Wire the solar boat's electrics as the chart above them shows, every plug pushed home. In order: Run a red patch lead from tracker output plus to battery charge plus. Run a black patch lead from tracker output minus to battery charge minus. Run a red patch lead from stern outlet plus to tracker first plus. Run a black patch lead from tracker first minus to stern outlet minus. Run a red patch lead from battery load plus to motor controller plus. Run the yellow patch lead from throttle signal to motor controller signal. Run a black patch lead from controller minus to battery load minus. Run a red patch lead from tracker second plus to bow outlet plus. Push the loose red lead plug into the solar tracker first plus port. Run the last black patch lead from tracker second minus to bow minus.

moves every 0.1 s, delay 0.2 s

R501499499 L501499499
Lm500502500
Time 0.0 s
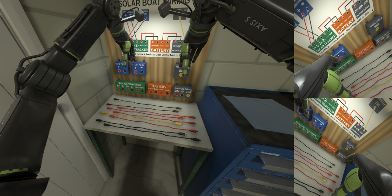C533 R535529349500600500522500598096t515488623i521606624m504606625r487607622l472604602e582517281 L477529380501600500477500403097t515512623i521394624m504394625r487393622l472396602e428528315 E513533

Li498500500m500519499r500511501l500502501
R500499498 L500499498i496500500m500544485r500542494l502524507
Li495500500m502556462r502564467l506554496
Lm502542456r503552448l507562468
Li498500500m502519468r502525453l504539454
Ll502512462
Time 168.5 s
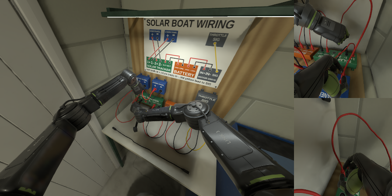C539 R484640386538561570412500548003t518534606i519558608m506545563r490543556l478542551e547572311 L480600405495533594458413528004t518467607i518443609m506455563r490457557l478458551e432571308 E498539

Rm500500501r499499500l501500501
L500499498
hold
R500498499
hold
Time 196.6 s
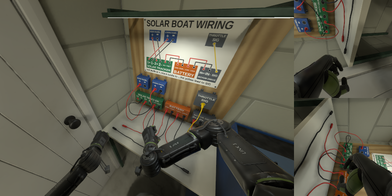C539 R511631329556560557437486576010t517529607i517565608m506544574r490540566l478539559e571590304 L424646328433563539449501414011t518471606i518435608m506457574r490460566l479461560e398621228 E498539

hold
R501499498 L502499498
R502499497 L503499497 B502501501
R504499496 L504499497 B503502501
R504500496 L504499497 B504503501
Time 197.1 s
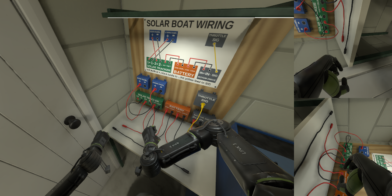C539 R511631329556560557437486576010t517529607i517565608m506544574r490540566l478539559e571590304 L424647328433563539449500414011t517471607i517435608m506457574r490460566l479461560e398621229 E498539

R505500495 L505498496 B505503501
R506499493500501500500 L506499494 B506504502
R507498492 L507499493500501500500 B507504502
R507499492 L507499493 B508505503
R508499491 L508499493 B508505503
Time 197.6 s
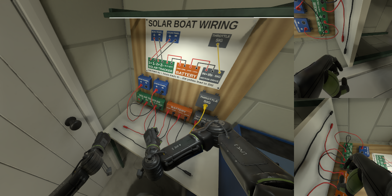C539 R513632326556560557437486577010t517529607i517565608m506544574r490540566l478539559e572591303 L426647326433563540449500414011t517471607i517435608m506457574r490460566l479461560e399622227 E498539

R509499490500501500500 L509499492 B509506503
R509499489e508513490 L509499490500501500500 B509506503
R509499489e513524481 L509499490 B510506503
R510499488500501500500e515527477 L510498490 B510507503
R510499488e513524477 L511498491 B511507504
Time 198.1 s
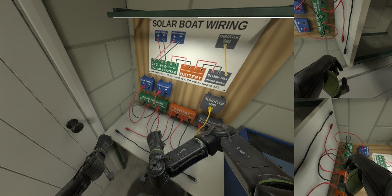C539 R517631321557560556438486577010t517529607i517565608m506544574r490540566l478539559e576594301 L431647321434563540448500415011t517471607i517435608m506457574r490460566l479461560e401623225 E498539

R510499488e511520479 L510499491500501500500 B511507504
R510500489e510516481 L509499491 B511507503
R510500489501501500500e509514482 L509499490 B510507503
R509499489e508512483 L510499490 B510506503
R509499488e507510484 L510499490500501500500 B510506503
